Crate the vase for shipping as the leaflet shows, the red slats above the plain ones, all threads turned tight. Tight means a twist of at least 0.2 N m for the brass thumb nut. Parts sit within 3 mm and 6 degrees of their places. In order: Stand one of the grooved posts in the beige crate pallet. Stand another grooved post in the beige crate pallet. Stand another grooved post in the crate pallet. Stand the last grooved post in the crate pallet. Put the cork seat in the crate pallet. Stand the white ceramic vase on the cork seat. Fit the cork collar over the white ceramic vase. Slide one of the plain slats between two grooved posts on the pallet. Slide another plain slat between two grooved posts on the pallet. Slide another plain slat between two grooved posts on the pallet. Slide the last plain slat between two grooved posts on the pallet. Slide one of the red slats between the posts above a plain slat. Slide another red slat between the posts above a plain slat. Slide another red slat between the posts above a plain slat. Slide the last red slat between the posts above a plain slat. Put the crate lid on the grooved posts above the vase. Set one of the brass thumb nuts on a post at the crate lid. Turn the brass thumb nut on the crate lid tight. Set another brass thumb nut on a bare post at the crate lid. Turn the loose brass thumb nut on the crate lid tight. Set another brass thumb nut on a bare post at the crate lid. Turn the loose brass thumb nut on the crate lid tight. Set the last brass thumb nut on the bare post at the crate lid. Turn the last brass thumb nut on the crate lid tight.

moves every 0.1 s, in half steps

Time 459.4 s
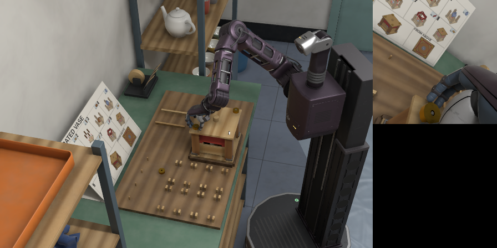C542 R496823601500600501412500548030t513518604i520561605m505561606r492535549l482534544e535744643

R504500499499398498500t500497500m500502500l501498503e489532613
R506500501499390498500t500499500r500499505l501499504e477570638
R503500500500388500500l500500503e480592639
R500500500498388501500l500500503
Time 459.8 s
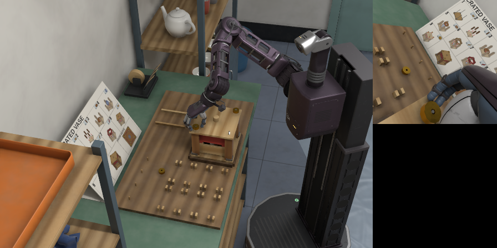C542 R497823601501600501404501472033t513516604i520562605m505562606r492534554l482533548e532755667

R500498500498394501500r500500502
R502498499498402501500
R502498499499404498500l500500501
R500498500499408498500e497540524
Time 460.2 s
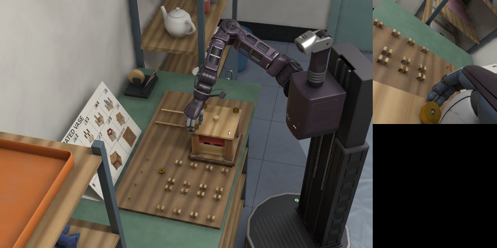C542 R497823601500600502445502416033t513516604i520562605m505562606r492533555l482533550e533765680

R499500498497410500500
R499500498497406500500
R500500500499396498500
R502500499500390500500e461544454
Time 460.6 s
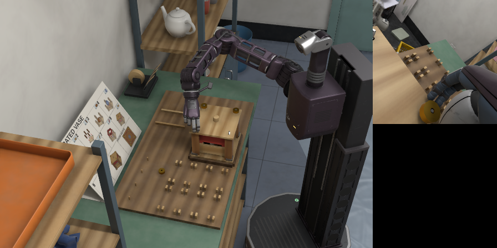C542 R496823602500600501512501401033t513516604i520562605m505562606r492534555l482533550e528776680

R502500496500390500500t500502500i500498500m500496499
R502498496499414498500t500511500i500489500m500494499
R502500499499446498500t500510500i500490500m500494500e483502458
R503500500501474502500t500505500i500494500m500495500
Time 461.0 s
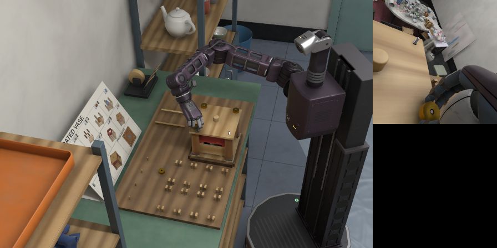C542 R496823601501600500560499420021t513523605i521556606m505557606r492534555l482533550e522780669

Rt500500499m501500500
R502500499t500506498i499494498m500498498
Rt501512497i499493498m500496498r500500498l500500498
Rt501514497i498492498m499494498l501500498
R502498499500514500500t501509498i499494498m500495499r500500497
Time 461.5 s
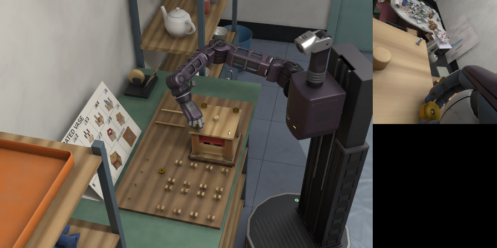C542 R496823601500600501562500421020t513524604i521555606m505557605r492534554l482533549e522779668

R502500499500554500500i499493498l501500498
R502500499498594501500r500500498e536478568
R502498499500612503500t501511497r500500498l500500498
R502498499498612501500t501512497i498492498m500495498r500500498l500500498e544446549
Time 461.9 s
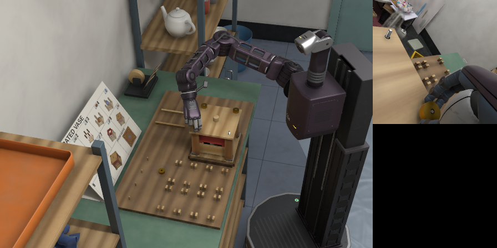C542 R496823601500600501511501401019t513524604i521555606m505556605r492533551l483533546e528775678

R500500497498600501500t502513497i498491498m500494498r500500498
R500500497498590501500r499500498l500500498
R503498498500586500500t502513496e523442491
R503500498499584498500r500501498l500501499e508470487
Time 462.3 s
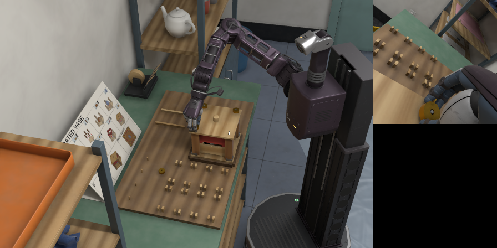C542 R496823601500600501447501415019t513524605i521555606m505556605r492533549l482533544e534762680

R500500497500584500500e491500487
R500500497500592500500
R500500497500606500500
R500498497500614500500r499501499l500501499e482460415
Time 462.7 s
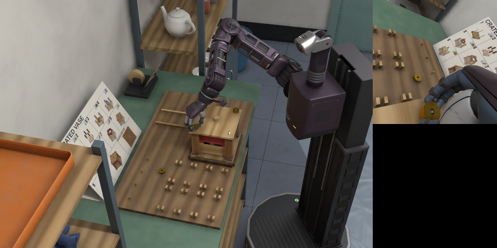C542 R496823601501600500406501466019t513524604i521555606m505556605r492534548l482534544e531760673

R502500496501614502500e496436386
R500500497501616502500e514420363
R500500497501616502500t503512497i498493498r500501500e527424354
R500498497500588500500t501505499i499497499m500498499e525452390
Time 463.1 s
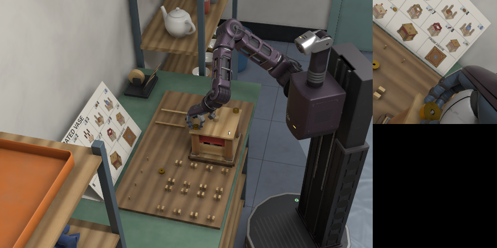C542 R496823601500600500411500546019t512523604i521554606m505556605r491535547l482535543e533746647

R500498497500548500500t500499500i500501500m500501500r500499500
R502500499500514500500t501497500i500503500m500502500r500499500
R502500499502492499500t501496500i500505500m500504500
R502500499502458499500t501494500i500508500m500506500r500500502l500499501
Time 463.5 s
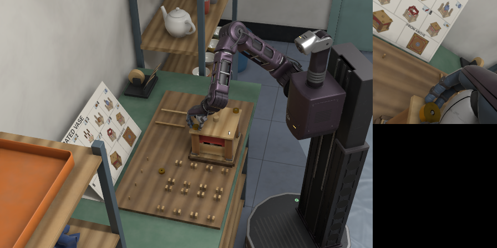C542 R496823601500600500420500561025t512520604i521558606m505559605r492534547l482535543e534743641

R503500498499420498500i499505500m500503500r500499503l500498505
R504500499499396498500t500498500r500499506l500499504e488536618
R506498501500390500500i499500499e480574641
R501498502498390501500l500500501e484594638
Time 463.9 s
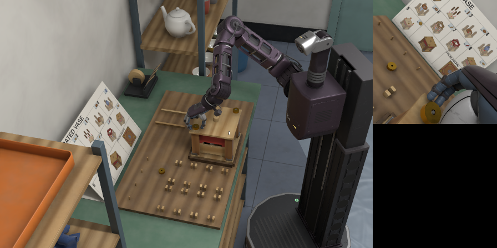C542 R497823601501600501400501499033t512516604i520562606m505562605r492533553l482534547e532750661

R500500500498390501500r500500502l500500501
R500500500500394500500l500500501
R502498499500402500500l500500501
R502498499497406500500r500501501l501499502
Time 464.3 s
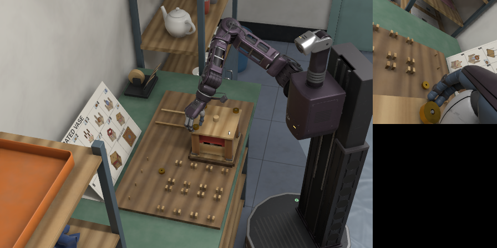C542 R496823601500600501428501431033t512516604i520562605m505562605r492533554l481534548e533763679

R500498500497410500500e494542523
R500500500497412500500
R500500497499404498500
R499500498500394500500
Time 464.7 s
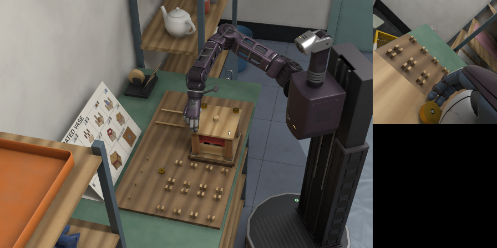C542 R496823601500600501484501401033t512516604i520562605m505562605r492534555l482533550e530773681

R499500498500390500500e460542450
R500500497500392500500t500504500i500497500m500496500
R502498496500416500500t500506500i500493500m500494500
R503500498500450500500t501506499i500498500m500498499e485500462
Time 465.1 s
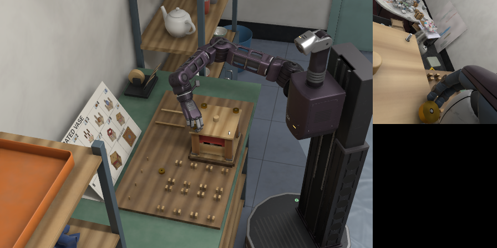C542 R496823601500600500553500415027t512519604i520559605m505558605r492534555l482533550e523780670

R504500499500476500500t500504500i500496500m500495500
Rt500499500i500496500
hold
Rt500501500i499500500m500499500
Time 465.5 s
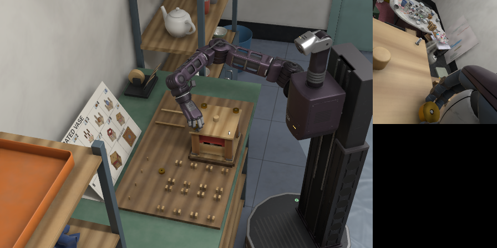C542 R496823601500600499562499421023t512520604i520556605m505555606r492534555l482533550e522779668

Rt501507499i499499500m500497499
R501500502501518502500t501512498i499496499m500495498r500500498l500500498
R503500500501560502500t501514496i500493498m500493497
R503500500501596502500r500500497l501500498e537472567
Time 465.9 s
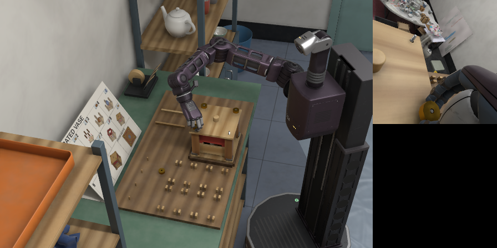C542 R496823601500600501547501412020t512523604i520555605m506555605r492534554l482533548e524779672

R503500500501612502500t501512497m499493497l501501498
R502498499498612501500m499492497r500500498
R503498498498602501500t502511497r500500498l500500498e537438525
R503498498498590501500
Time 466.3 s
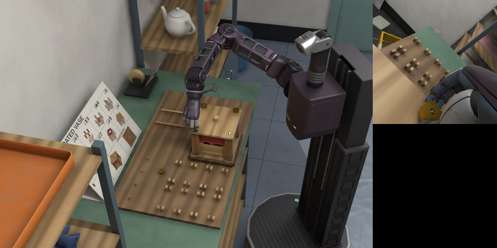C542 R496823601500600501472501404020t512523604i521555605m505555605r492534551l483533546e532768681

R503500498498584501500r500500498l500500498e521442488
R503500498498582501500e508472487
R503498498498584501500r500500498l500501498e490502482
R502498499500594500500
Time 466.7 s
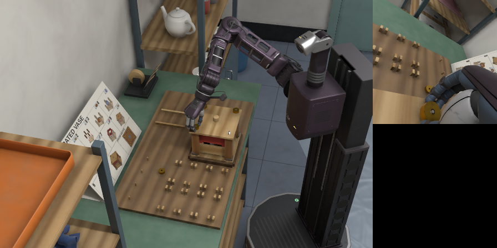C542 R496823601500600500423500436019t512523604i520555605m505555605r492534549l482534544e533762678

R500500497501606502500
R502498496501612502500r500501499l500501499e482458408
R502500496500616503500e498432382
R500500497501616502500e516420362
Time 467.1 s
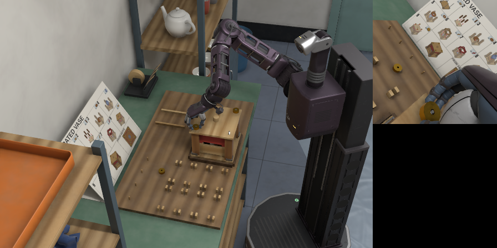C542 R496823601500600500400500508019t512523604i520554605m505555605r492535548l482535543e530753661

R502498499501614502500t502510498i499496499m500494498e528428356
R502498499501584502500t501505499i499498499m500498499e526456394
R502498499500546500500t500499500i500501500m500501500
R502498499500512500500t500497500i500503500m500503500
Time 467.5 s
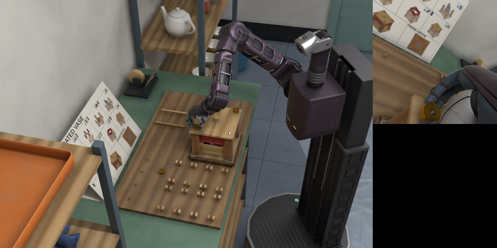C542 R496823601499600500422499562021t512522604i520555605m505556605r492535548l482535543e535744641

R502498499500490500500t500496500i500505500m500504500
R503500498500454500500t501495500i500506500m500505500r500499503l500498502
R503500498500416497500t501497500m500504500l500498505
R504500499500394497500l500499503e486540620
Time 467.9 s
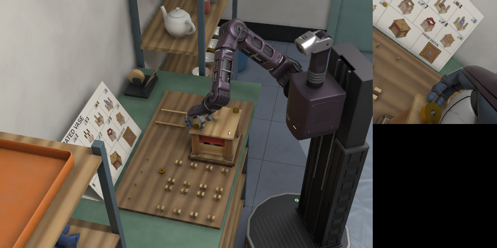C542 R496823601500600501407500536032t512517604i520561605m505561605r492534550l482533545e535744648

R504498499500388500500r500500504l500500502e475582645
R501500502498388501500l500500501e483596639
R500500503500390500500r500500503
R503498500500396500500l500500501
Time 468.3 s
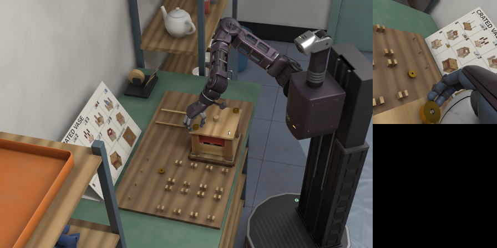C542 R496824601500600501409501459033t513516604i520562605m505562605r492534554l482533547e532759674

R503498498498402501500r500500502l500500501
R502500499499406498500l501500503e504536537
R497500500499410498500
R499498498499410498500
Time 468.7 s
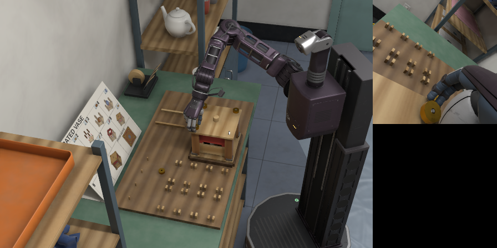C542 R496823601500600502454501411033t513516604i520562605m505562605r492534556l482533550e533767681

R499500498499402498500
R500500500499394498500e466552473
R502500499500390500500
R502498496500392500500t500504500i500497500m500495500
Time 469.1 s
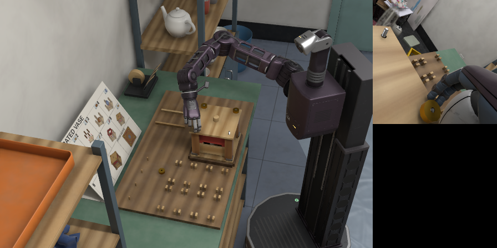C542 R496823602500600501525501403033t513516604i520562605m505562605r492534556l482533550e526777676

R502500496499418498500i500496501m500496500e471516442
R503500498500454500500t500506499i499498500m500498499r499500499l500500499
R503498500501480502500t500504500i500495500m500495500r499500500l500499500
Ri500495500l500499500
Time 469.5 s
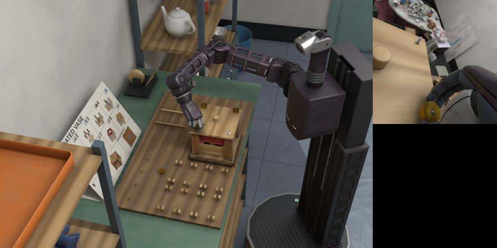C542 R496823601500600500562500421023t513522604i520558605m505558605r491534555l482533550e522780668

R502500499t500502500i500498500m500501500
Rt499500500m500498499
Rt500505499i499497499m500496499r500500499l500501499
R502500499500522500500t501508498i499494499m500494498r500500497l501500498e509488516
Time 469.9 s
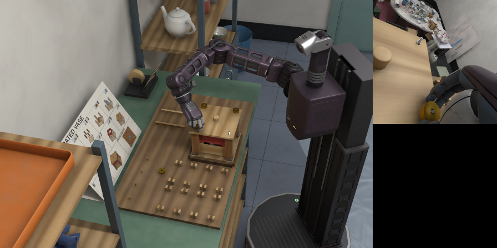C542 R496823601500600500561500421021t513523604i520557605m505557605r491533555l482533549e522780668

R502500499500564500500t501509498m500494498l501500498
R503500500500600500500t501510497i499494498m500494498r500500497l501500498
R504500499500614500500t502511497i499493498l501500498e544462567
R503500498498610501500r500500498l500500498
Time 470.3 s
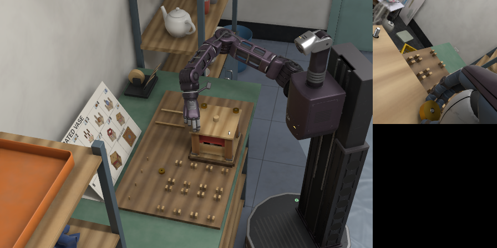C542 R496823601500600501497501400019t511524604i520556605m505556605r491533552l483533547e528774678

R503498498498598501500r500500498l500500498e537436521
R503498498498590501500r500500498l500500498
R505500497500584500500e522440487
R505500497500584500500t503511497r500501498l500501498e505472487
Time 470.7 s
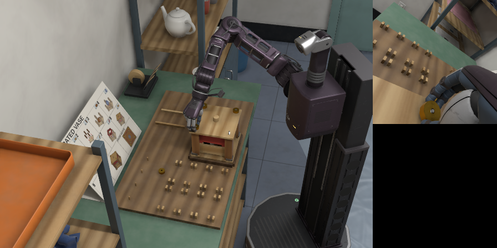C542 R496823601501600501438501421019t511524604i520556605m505556605r492533550l482533545e534761680

R503500498501584502500e490502485
R502500496501594502500
R502500496501606502500
R501500494501614502500r500501499l500501499e482458408
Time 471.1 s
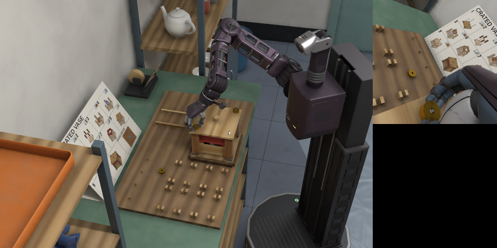C542 R496824601501600500402501479019t512524604i520556605m505555605r492534548l482534543e531759672

R501500494501616502500e493440383
R501500494501616502500e516422359
R500500497501612502500t503509498i499495499m500496499e528430356
R500498497503580500500t502503500i500498500m500498500e524460398
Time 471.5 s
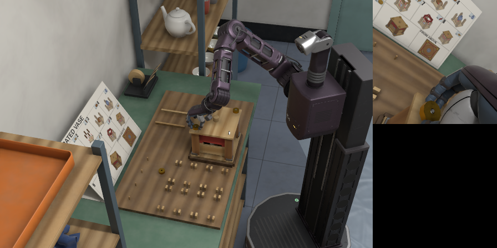C542 R496824601500600499416500555019t511524604i520556605m505556605r492535547l482535543e533745646

R500498497503542500500t500499500i500501500m500501500
R500500497501510502500t500497500i500503500m500503500e506494481
R500500497500486500500t501496500i500505500m500505500
R502500499502450499500m500504500
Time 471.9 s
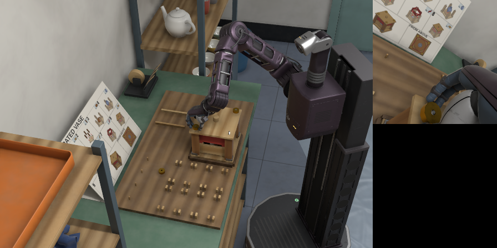C542 R496824601500600500417500556027t511520604i520560605m505560605r492535547l482535543e535743641

R504500499502414499500t501498500i500503500r500500501l500499501e493514588
R504498499500394500500t501498500m500501500r500500503l501498502e483544625
R504500499499388498500m500501500l501499504e478578643
R503500500500388500500r500500503e484596638
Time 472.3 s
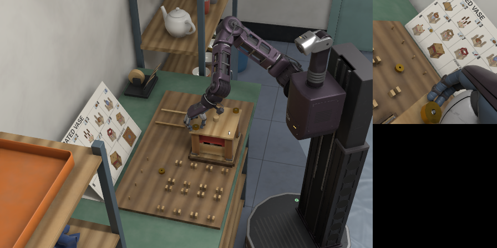C542 R497824601501600501401501485031t512518604i520562605m505561605r492535550l482533546e532751663

R501500502500390500500m500501500r500500503l500499502
R500500500500398500500l500500501
R502500499497404500500t500499500r500500502l500500501
R502500499497408500500l500500501e504536534
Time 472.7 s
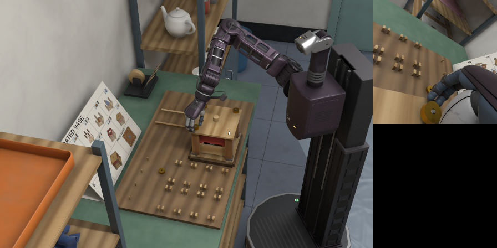C542 R497824601500600501436501423032t512517604i520562605m505562605r492535553l482533547e533764680

R500500500499410498500l500500501
R499498498500410500500r500499501l500500501
R499500498500402500500l500500501
R500500500500394500500r500500501l500500501e465548468
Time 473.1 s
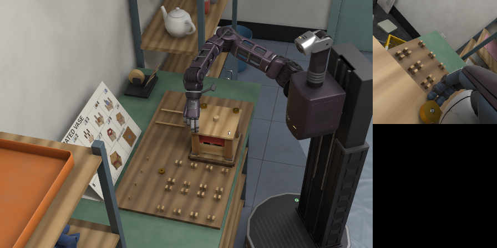C542 R496824602500600501498501400033t512517604i520562605m505562605r492534554l482533549e530774681

R502500499499388498500r500500501l501500501
R502500496499394498500t501505500i500495500m500494500l501500501
R502500496500422500500t501510500m500490500
R503500498500456500500i500494500m500495500e485498464
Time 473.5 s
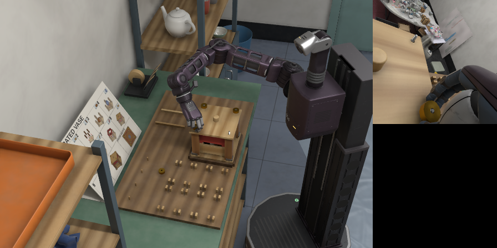C542 R496824601500600500558500418022t513522604i520558605m505556606r492534555l482533550e522781670

R504498499501482502500t500503501i500494500m499500500
R503500500501494502500t500499500i500498500m500498500
R502500499t500505498i499498499m500494498
Rt501510497i499497499m500493498r500500497l500500498
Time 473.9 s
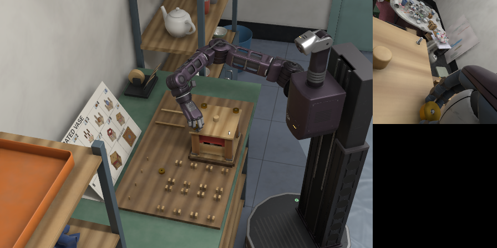C542 R496823601500600500562500421021t513523604i520556605m505556606r492534555l482533550e522780668

Ri499496499
R502498499500526500500t501514496i499493498m500491497
R503498498503570500500t501519493i499490497m500488495r500500498l501500498e526482550
R502498499503602500500t501521493m499488495r500500498
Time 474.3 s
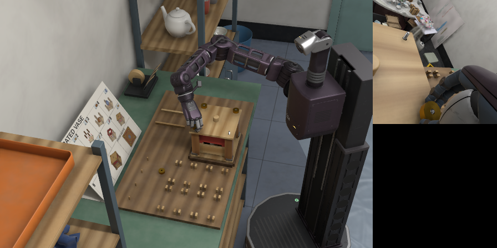C542 R496824601500600501534501406018t513524604i520554605m506555605r492534552l483533547e524778672

R502498499501616502500t502524491i498489496m499487494r500500498l501500498e545454561
R500498497498612501500t503526490i498489496m499485494r500500498l500500498
R500498497497598502500r500500498
R500498497498590501500r500500498e531426495
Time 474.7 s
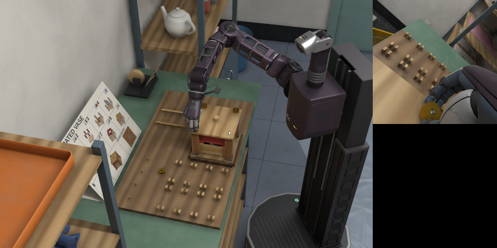C542 R496824601500600501461501408018t511524604i520553605m506555605r492534549l483533545e532768681

R502498499500586500500e518442485
R500498497500586500500t506526489r499501499l500501499e501478484
R499498498500588500500e485506482
R499498498500600503500
